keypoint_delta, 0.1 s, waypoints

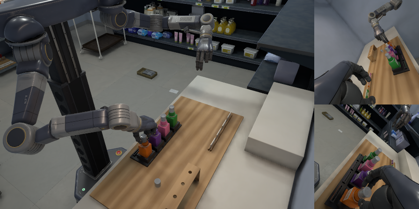R -86 668 625, 1 100 0, 56 -1 83, 26, tips 15 27 124, 24 68 125, 6 68 125, -10 43 57, -22 41 51. L 182 573 996, -7 94 -33, 21 34 92, 33, tips 15 -23 124, 23 -71 125, 7 -71 125, -10 -40 66, -21 -39 60. Base. Camera 803, -3 63 78, 100 5 0

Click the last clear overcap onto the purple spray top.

R500499501496499493505499503t500496500i500502500m500502500r500498507l500499504 L500499499502502505499499497t500500500i501500500r500500500l500500500 B500500499
